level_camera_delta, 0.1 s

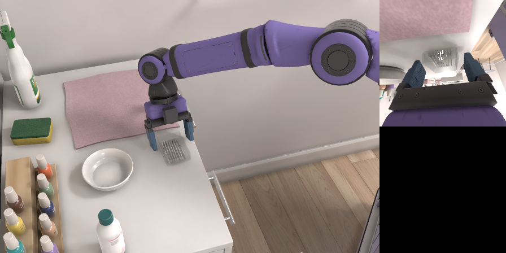R -41 810 734, 16 89 -43, 94 0 35, 84. Camera 838, 0 72 69, 100 -1 0

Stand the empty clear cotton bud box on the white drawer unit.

R500502501500500500500
